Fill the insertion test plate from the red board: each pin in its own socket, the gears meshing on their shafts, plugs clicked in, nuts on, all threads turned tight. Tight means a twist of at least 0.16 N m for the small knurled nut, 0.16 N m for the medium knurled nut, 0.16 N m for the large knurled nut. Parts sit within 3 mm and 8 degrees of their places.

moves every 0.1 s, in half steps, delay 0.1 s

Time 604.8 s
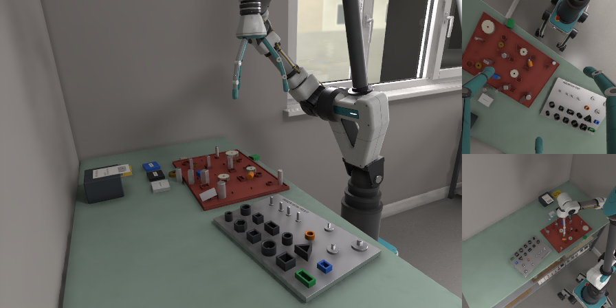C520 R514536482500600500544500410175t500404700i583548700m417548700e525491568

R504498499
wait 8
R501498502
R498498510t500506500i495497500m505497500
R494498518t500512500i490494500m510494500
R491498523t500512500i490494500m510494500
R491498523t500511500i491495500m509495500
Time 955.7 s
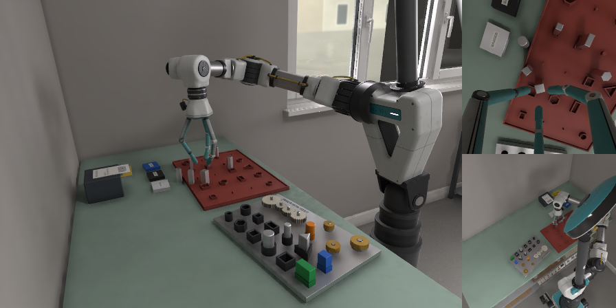C520 R471591488500600500597500525036t500476700i521512700m479512699e518529563

R503496500
hold
R503500500
R503514500500502500500
R503532500
R503546500
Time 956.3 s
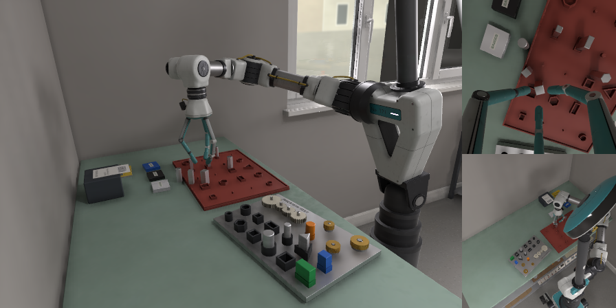C520 R471592489500600500597500524036t500476700i521512700m479512699e518530564

R501550499499502501500
R501548499
R503544500
R503530500
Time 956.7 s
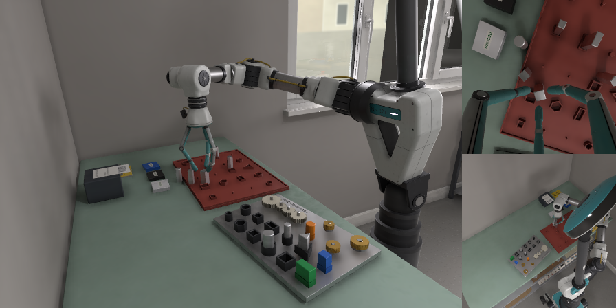C520 R471600489500600500597500523036t500476700i521512700m479512699e518533565

hold
hold
Rt500504500i497498500m502499500
Rt500506500i495497500m504498500
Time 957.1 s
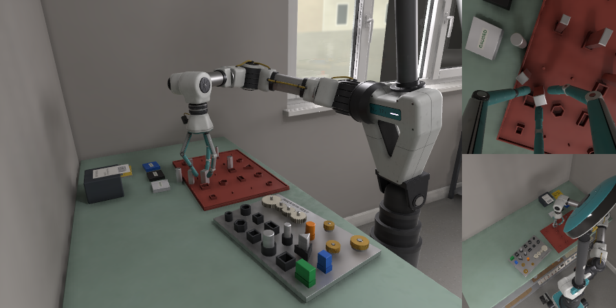C520 R471603489500600500597501523036t500476700i521512700m479512699e518534565

Rt500506500m504498500
Rt500506500i495497500m504498500
Rt500506500i495497500m504498500
Rt500506500i495497500m504498500
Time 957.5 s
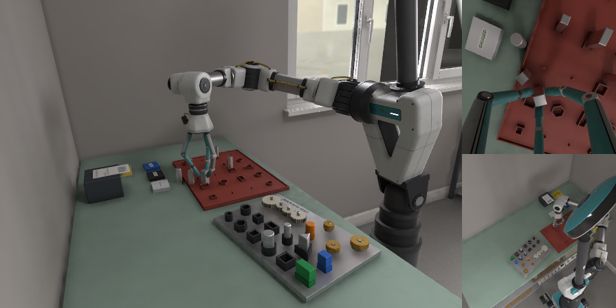C520 R471603489500600500597501523024t500483700i516509700m483510699e518534565

Rt500503499i497498499m503498499
Rt500507497i492495496m508495497
Ri491495496m508494497
hold
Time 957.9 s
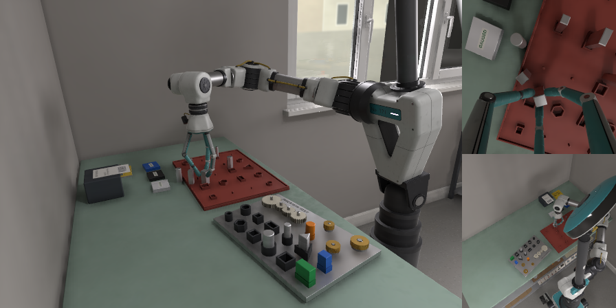C520 R471603489500600500597500523021t500485700i514508700m484510700e518534565

Ri493497498
Ri494498498
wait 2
R503474497
R505448494
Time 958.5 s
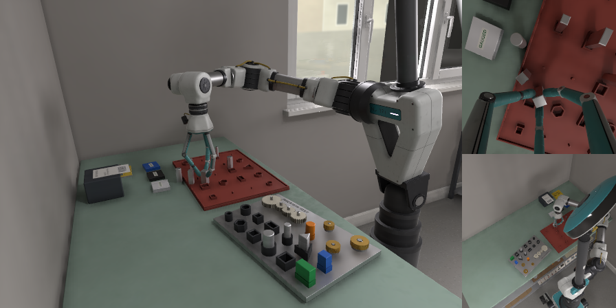C520 R471603489500600500597500523019t500486699i513507699m484510700e518534565

R510412480500504500500
R523392459500506500500i493499498m507493497e497454468
R538398424500512500500e490448445
R556420392500516500500e483452426
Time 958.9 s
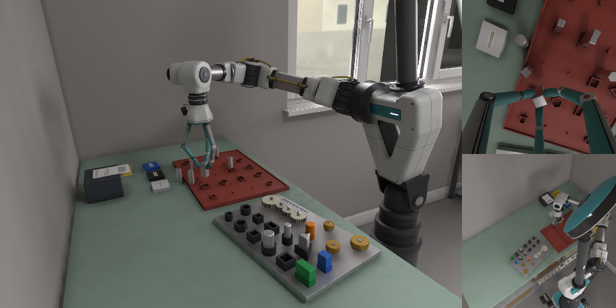C520 R472591486500600499598501521019t500486699i512508699m483510700e518528561

R568452367500520500500e476464409
R573474356499522499500e474470399
R577490351499524499500
R576496348499524499500i496497499m509494497
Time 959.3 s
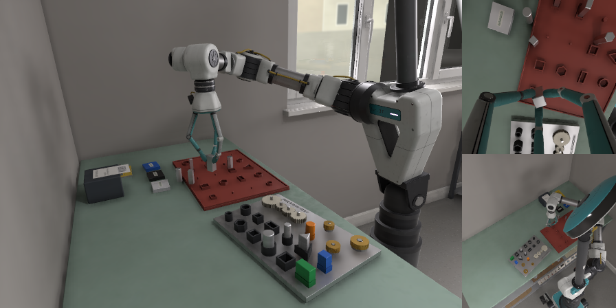C520 R480584469500600500599500513019t500486699i511508699m483509700e515523550

R578496347499524499500
R578496347497524500500
R579496348497524500500
R579498348497524500500
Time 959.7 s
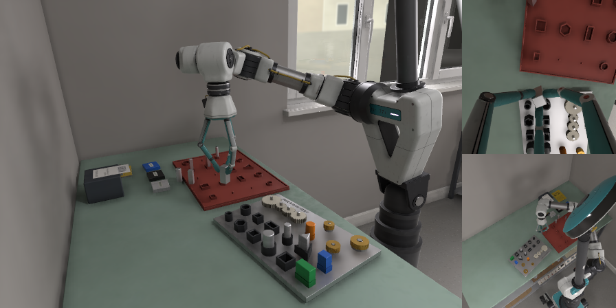C520 R491583445500600499600500500018t500486699i511508699m484510700e512519532

R578498350499524499500
R578498347496524499500e518488369
R578498347496524499500
R576498348497524500500
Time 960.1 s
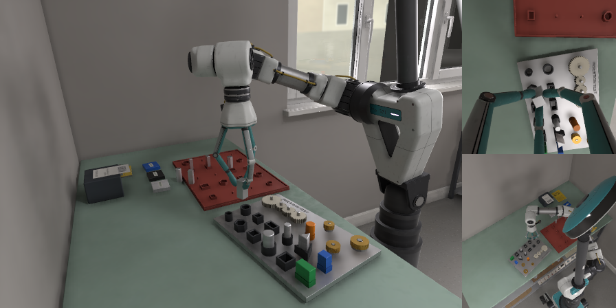C520 R503583422500600498599499487018t500486699i511508699m484510700e513517511

R578498350497524500500
R576504351497524500500
R570524367497522500500
R560548387497518500500
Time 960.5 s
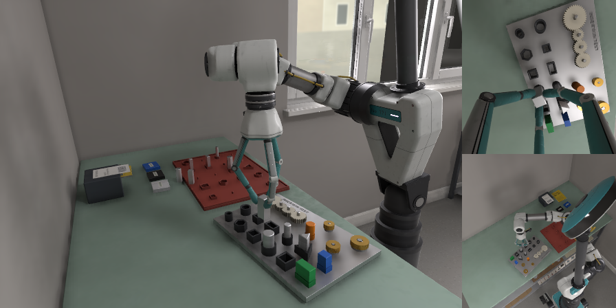C520 R514583398500600497597499474018t500486699i511508699m484510700e519516489

R541564424i497499499m509493496
R523562456497506500500
R510544482
hold
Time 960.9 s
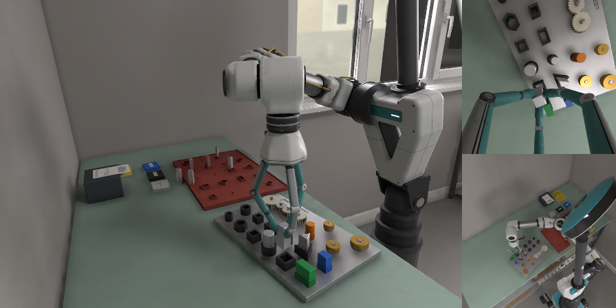C520 R521592383500600497594499466018t500486699i512508699m484510699e523521475

hold
hold
hold
hold
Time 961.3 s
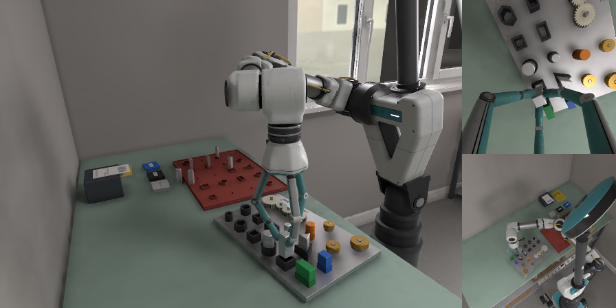C520 R521595383500600496594498466018t500486699i512508699m484510699e523522475

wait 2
R503500500503502500500
R504502498503504500500
R503502497504504498500
R503502497504504498500
R501502499503504500500
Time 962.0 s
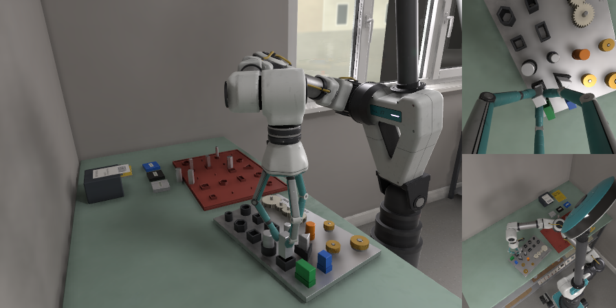C520 R521595383501600497594498465018t500486699i512508699m484510699e523523474

R503502500504504501500
R503504500504504501500
R504504498
R504508498
